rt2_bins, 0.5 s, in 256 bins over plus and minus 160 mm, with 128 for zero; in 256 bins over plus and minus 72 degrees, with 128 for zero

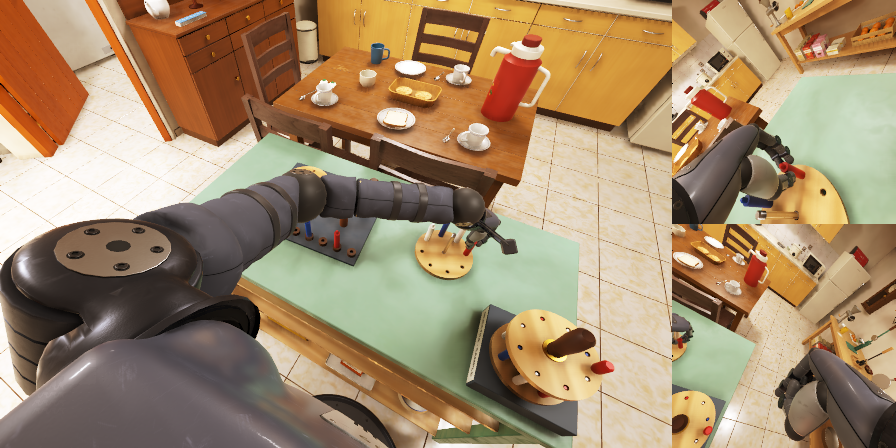R 530 -275 405, 0 0 -100, 100 0 0, 0, tips 21 44 80, 18 48 125, 6 44 75, -10 40 66, -23 39 60. L 641 28 70, 4 -2 -100, -95 32 -4, 9, tips 15 -35 124, 24 -59 125, 6 -60 125, -10 -43 56, -22 -42 51. Base. Head 39 52. Camera 108 47 673, 47 38 -79, 63 -78 0

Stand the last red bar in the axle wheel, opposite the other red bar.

0 128 128 128 128 128 128 255 128 128 128 128 128 128 128 128 128 128 128 128 128 128 128 124 134 159 128 128 128 196 128 133 128 128 124 128 128 124 128 128 129 132 128 129 132 128 128 128 128 128
